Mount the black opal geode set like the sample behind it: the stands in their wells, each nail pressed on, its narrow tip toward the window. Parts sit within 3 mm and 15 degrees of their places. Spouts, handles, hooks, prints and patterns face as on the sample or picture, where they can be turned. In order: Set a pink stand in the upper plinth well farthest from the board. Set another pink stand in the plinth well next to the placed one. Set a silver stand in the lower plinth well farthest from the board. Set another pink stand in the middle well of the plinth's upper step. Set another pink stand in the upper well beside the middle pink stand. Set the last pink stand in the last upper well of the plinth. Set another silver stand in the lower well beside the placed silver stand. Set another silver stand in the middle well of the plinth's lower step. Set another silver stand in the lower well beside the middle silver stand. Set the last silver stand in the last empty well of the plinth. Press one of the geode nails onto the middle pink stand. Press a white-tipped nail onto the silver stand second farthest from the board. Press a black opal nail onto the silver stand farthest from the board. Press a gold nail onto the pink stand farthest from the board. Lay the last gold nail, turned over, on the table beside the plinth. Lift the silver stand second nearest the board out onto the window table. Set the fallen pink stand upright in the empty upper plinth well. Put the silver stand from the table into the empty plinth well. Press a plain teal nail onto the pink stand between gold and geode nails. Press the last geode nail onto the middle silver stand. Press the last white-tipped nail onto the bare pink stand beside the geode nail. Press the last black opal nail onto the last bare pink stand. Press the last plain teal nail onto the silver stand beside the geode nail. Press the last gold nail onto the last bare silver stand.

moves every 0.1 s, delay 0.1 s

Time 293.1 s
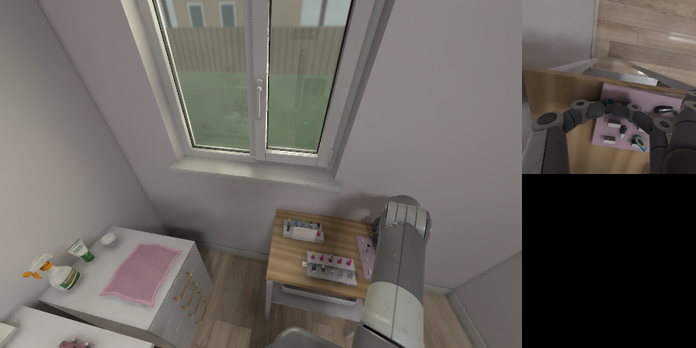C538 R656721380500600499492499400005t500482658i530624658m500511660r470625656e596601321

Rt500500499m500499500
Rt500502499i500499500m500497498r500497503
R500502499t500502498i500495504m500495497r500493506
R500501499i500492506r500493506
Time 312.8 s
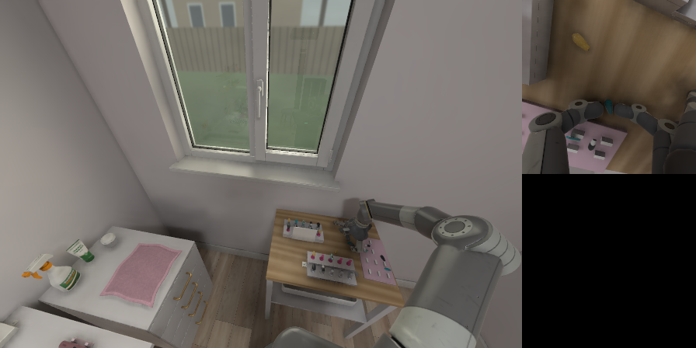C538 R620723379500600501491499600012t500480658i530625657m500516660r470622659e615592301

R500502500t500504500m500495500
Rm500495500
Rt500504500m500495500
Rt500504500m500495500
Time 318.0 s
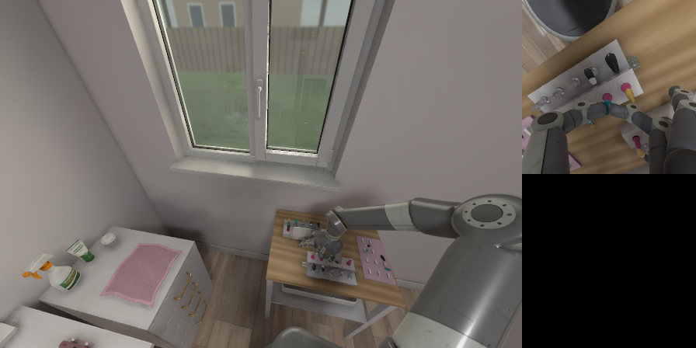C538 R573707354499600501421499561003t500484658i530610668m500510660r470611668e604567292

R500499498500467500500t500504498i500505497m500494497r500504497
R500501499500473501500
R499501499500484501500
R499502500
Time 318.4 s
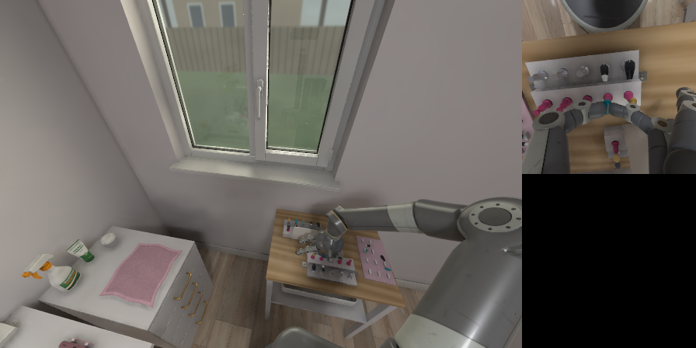C538 R573707353498600500403498525003t500484658i530615665m500510660r470614665e607568292

hold
hold
hold
R500499499r500501500e503501498
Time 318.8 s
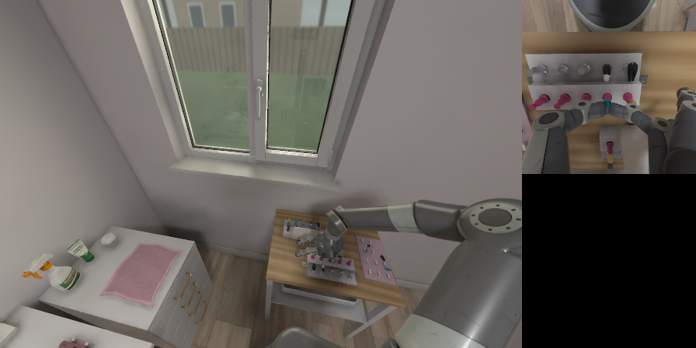C538 R573708353498600500403498525003t500484658i530615665m500510660r470614665e607568292

R500496499e503500496
Ri500499501r500499501
R500498500500500500500i500498501r500497502
R500499500
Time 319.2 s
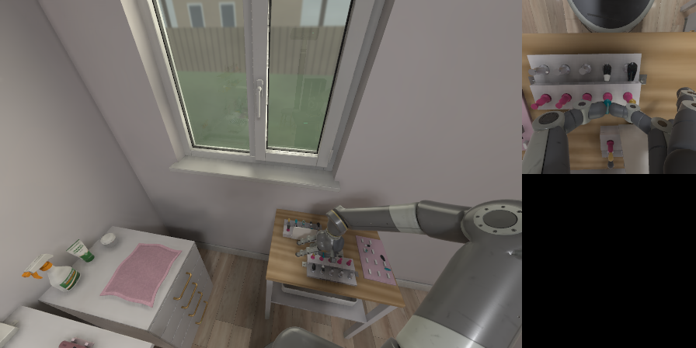C538 R573707353498600500403498525003t500484658i530614666m500510660r470614666e607568291

Ri500498501r500496502
Ri500496503r500496502
Ri500495503r500496503
R499499500500502500500i500495503r500497502
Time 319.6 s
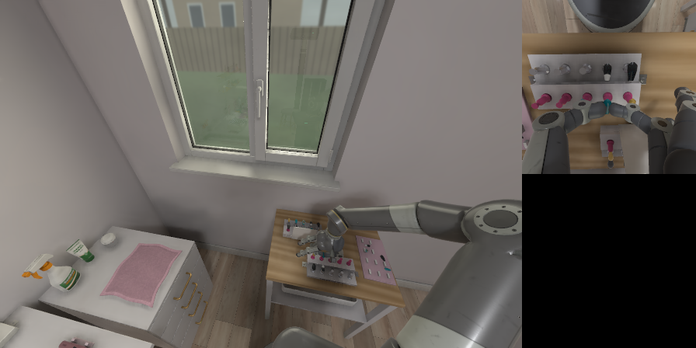C538 R573706353498600500403498525003t500484658i530609669m500510660r470609668e607568291

R500495500500510500500i500496502r500497502
R500491500500520500500i500497502r500497502
R500489501500526500500r500497502
R501488501500528500500i500498501
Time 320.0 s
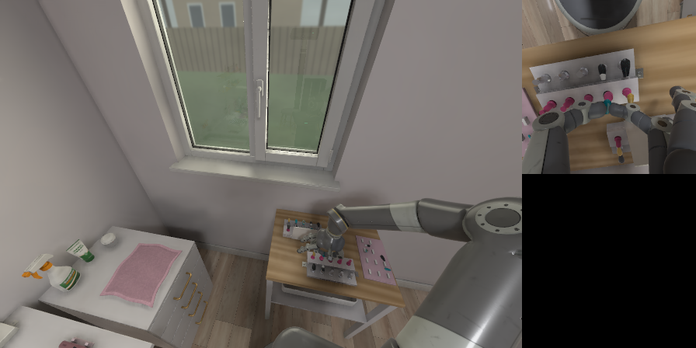C538 R573703354499600501416498554003t500484658i530606671m500510660r470606671e605564290

R501490501500523500500i500498501
R501493500500516500500e498496497
R501497500500508500500
hold
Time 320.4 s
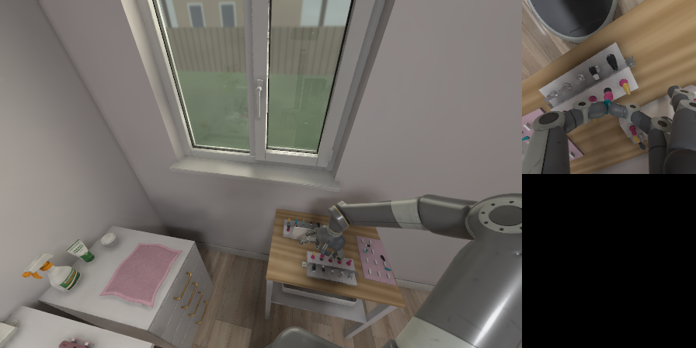C538 R573700354499600501429498570003t500484658i530605671m500510660r470605671e603562288

hold
hold
hold
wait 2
R498509500500501500500
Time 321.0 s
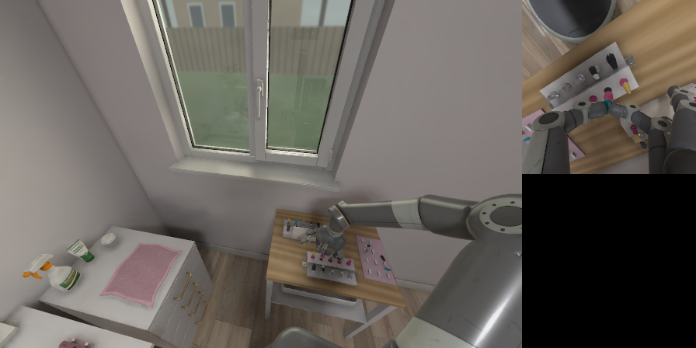C538 R573700354499600502429498570003t500484658i530605671m500510660r470605671e603562288

R496517500i500499501r500498501
R497517500
R499512500
R501507500
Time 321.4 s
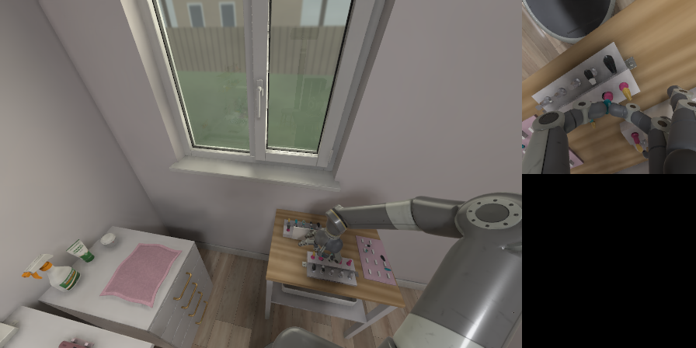C538 R573706354499600502429498570003t500483658i530604672m500510659r470604672e603565292

R500507499
hold
hold
Rt500503499m500496499
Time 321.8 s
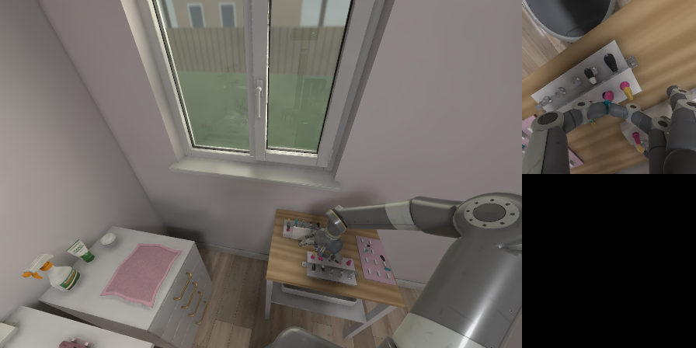C538 R573706354499600502429498570003t500483657i530604672m500510659r470603672e603565293

Rt500501500m500498500
R498505499t500499500m500501500
Rt500498500m500502500
Rt500496501m500504501
Rt500495501m500505501
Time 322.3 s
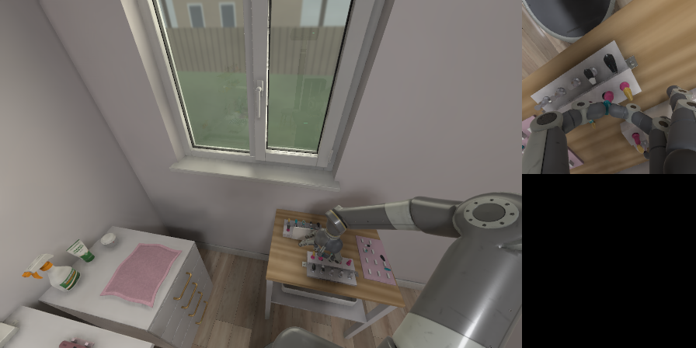C538 R573707354499600502429498570005t500482656i530604672m500510658r470603672e603565293

hold
Rt500497501m500503501
Rt500499501i500504498m500503501r500504498
Rt500502501i500512492m500503501r500512492
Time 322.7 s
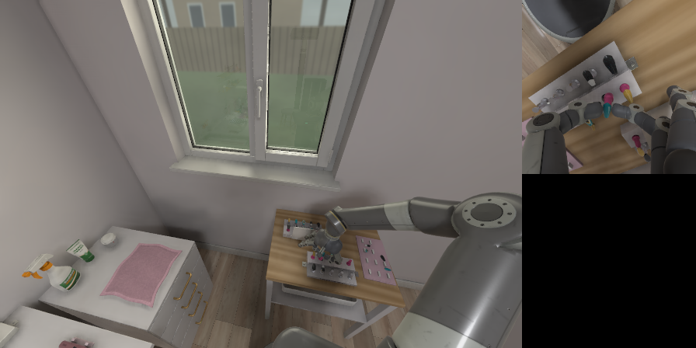C538 R572708354499600501429498570014t500478657i530604672m500515659r470604672e603566293

Ri500515490r500516489
Rt500502500i500513490r500514490
Ri500508494
hold
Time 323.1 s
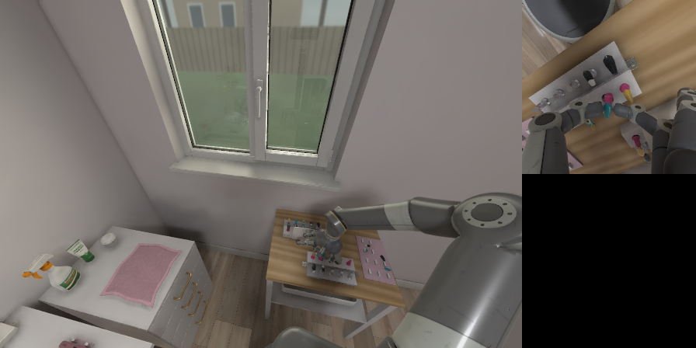C538 R572708354499600501429498570014t500480658i530618663m500517660r470619662e603566293

Rr500503498
Ri500503497r500503497
R500500500
R499500498500499500500i500502498r500504496
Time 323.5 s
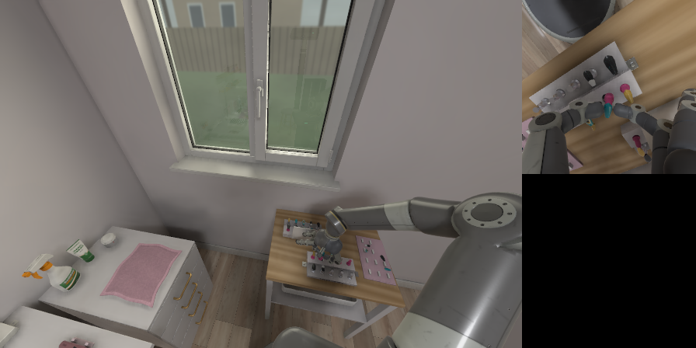C538 R572708354499600501429498570014t500480658i530620661m500517660r470620661e603566293

hold
Ri500503497m500501500r500505496
Ri500503497r500505496
Rr500505496
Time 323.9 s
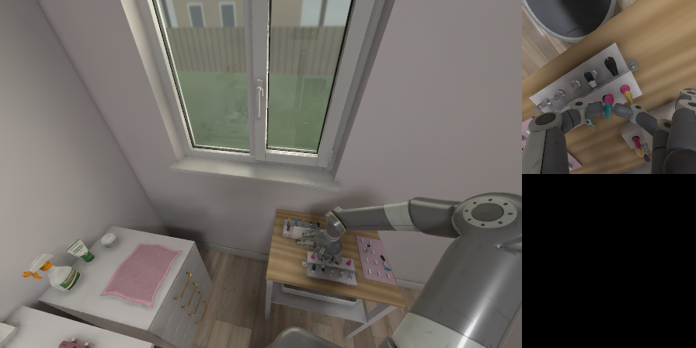C538 R572708353499600501428498570015t500480658i530618663m500518660r470621660e603566293

Rt500504500i500507494m500496500r500503497
Rt500505500
Rt500505500m500495500
Rt500499500m500499500
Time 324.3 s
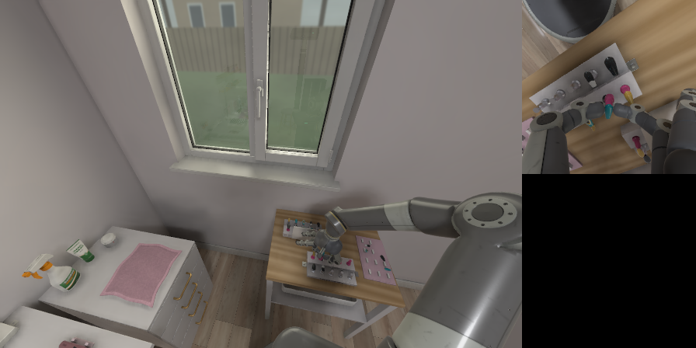C538 R572708353499600501428498570009t500483658i530623658m500515660r470624657e603566293

Rt500502498i500499500m500495497r500498502
Rt500505496i500495504m500490494r500493506
Rt500508495i500491507m500487492
Ri500492506m500488494r500492506
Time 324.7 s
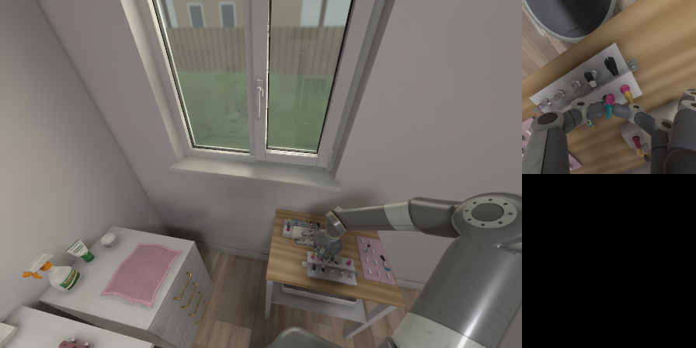C538 R572708353499600501428498570007t500483657i530618663m500513659r470621660e603566293

Rt500508496i500495504r500492506
Ri500498501r500492506
Rt500509495m500489495r500492505
Rt500507497i500500499m500492497r500495503
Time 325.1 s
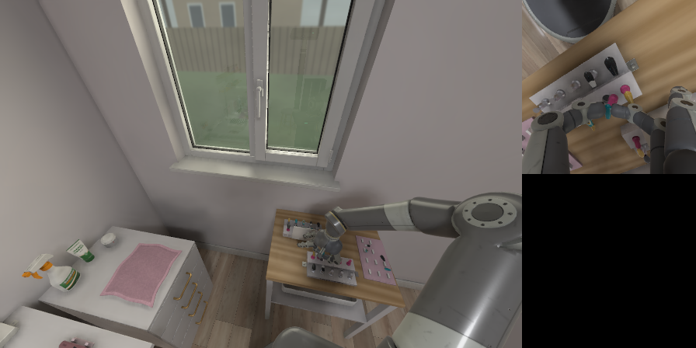C538 R572708353499600501428498570006t500483657i530608670m500512658r470612667e603566293

Rt500502499m500497499r500501499
Rt500499500m500501500r500506496
Rt500497500i500505497m500502500
hold
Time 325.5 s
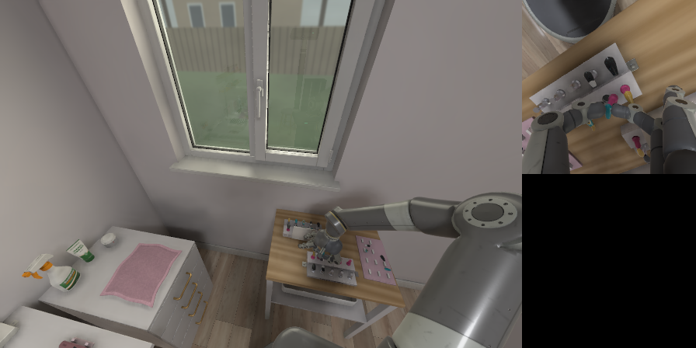C538 R572708353499600501428498570008t500482658i530603673m500514659r470612667e603565293

hold
Ri500503498
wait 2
R500499500
R500498500
